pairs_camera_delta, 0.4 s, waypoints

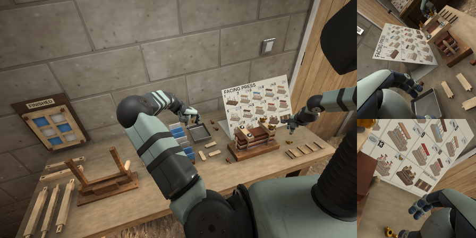R 580 57 922, 12 78 61, 31 -61 73, 27, tips 13 19 105, 20 59 106, 6 59 105, -8 34 55. L 68 28 873, 12 78 61, -82 42 -39, 41, tips 13 -12 105, 20 -66 105, 5 -66 105, -8 -34 55. Base. Camera 779, -12 -79 -61

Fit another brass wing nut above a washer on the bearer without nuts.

R: position x=+25 y=+43 z=+40 rotation rx=-0.4 ry=-2.3 rz=-1.9 thumb thumb_x=+0 thumb_y=+0 thumb_z=+0 index index_x=+0 index_y=+0 index_z=+0 middle middle_x=+0 middle_y=+0 middle_z=+0 ring ring_x=+0 ring_y=+0 ring_z=+0 | L: position x=+0 y=+0 z=+1 grip=+1 thumb thumb_x=+0 thumb_y=+0 thumb_z=+0 index index_x=+0 index_y=+0 index_z=+0 middle middle_x=+0 middle_y=+0 middle_z=+0 ring ring_x=+0 ring_y=+0 ring_z=+0 | base forward=+0 left=+0 turn_left=+0.0
